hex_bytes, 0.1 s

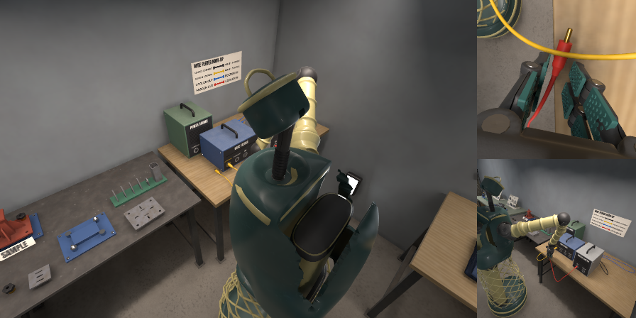R 98 1096 1110, -14 99 -7, -42 1 91, 28. Base. Camera 1124, 1 64 77, 100 -1 0

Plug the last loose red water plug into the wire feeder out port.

811806821800800800C03800800800
